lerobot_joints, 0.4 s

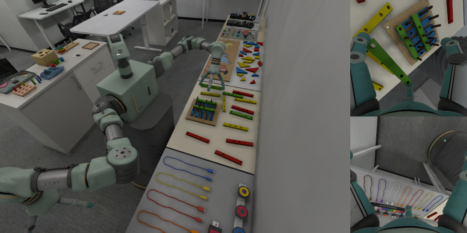R joints 105 24 66 111 26 126 -94, 164 -586 198, 0 0 -100, 0 100 0, 142, tips 0 -108 127, 96 55 129, -96 55 129. L joints 111 86 -99 114 -92 99 -82, 367 362 131, 7 -47 -88, 14 -87 48, 142, tips 0 80 146, 80 -40 142, -80 -40 142. Torso joints 249. Base. Camera 621 -488 838, -36 55 -75, 87 49 -5
{"right_j1.pos": 105.2, "right_j2.pos": 23.8, "right_j3.pos": 65.9, "right_j4.pos": 110.7, "right_j5.pos": 25.7, "right_j6.pos": 126.3, "right_j7.pos": -94.1, "right_grip.pos": 100, "right_thumb_x.pos": 0.0, "right_thumb_y.pos": -108.1, "right_thumb_z.pos": 127.4, "right_index_x.pos": 95.7, "right_index_y.pos": 55.2, "right_index_z.pos": 128.7, "right_middle_x.pos": -95.7, "right_middle_y.pos": 55.2, "right_middle_z.pos": 128.7, "left_j1.pos": 110.7, "left_j2.pos": 86.0, "left_j3.pos": -99.1, "left_j4.pos": 114.4, "left_j5.pos": -91.6, "left_j6.pos": 98.6, "left_j7.pos": -82.2, "left_grip.pos": 100, "left_thumb_x.pos": 0.0, "left_thumb_y.pos": 79.8, "left_thumb_z.pos": 146.1, "left_index_x.pos": 80.5, "left_index_y.pos": -40.3, "left_index_z.pos": 141.9, "left_middle_x.pos": -80.2, "left_middle_y.pos": -40.1, "left_middle_z.pos": 142.0, "t1.pos": 249.2, "forward.pos": 0.0, "left.pos": 0.0, "turn_left.pos": 0.0}

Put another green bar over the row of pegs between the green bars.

{"right_j1.pos": 105.2, "right_j2.pos": 23.8, "right_j3.pos": 66.0, "right_j4.pos": 110.8, "right_j5.pos": 25.8, "right_j6.pos": 126.3, "right_j7.pos": -94.1, "right_grip.pos": 100, "right_thumb_x.pos": 0.0, "right_thumb_y.pos": -108.8, "right_thumb_z.pos": 126.7, "right_index_x.pos": 95.9, "right_index_y.pos": 55.4, "right_index_z.pos": 128.4, "right_middle_x.pos": -95.9, "right_middle_y.pos": 55.4, "right_middle_z.pos": 128.4, "left_j1.pos": 113.7, "left_j2.pos": 75.6, "left_j3.pos": -105.7, "left_j4.pos": 125.4, "left_j5.pos": -88.4, "left_j6.pos": 81.3, "left_j7.pos": -57.9, "left_grip.pos": 100, "left_thumb_x.pos": 0.0, "left_thumb_y.pos": 80.5, "left_thumb_z.pos": 146.2, "left_index_x.pos": 63.9, "left_index_y.pos": -36.9, "left_index_z.pos": 148.2, "left_middle_x.pos": -64.1, "left_middle_y.pos": -37.0, "left_middle_z.pos": 148.5, "t1.pos": 249.7, "forward.pos": 0.0, "left.pos": -0.1, "turn_left.pos": 0.0}
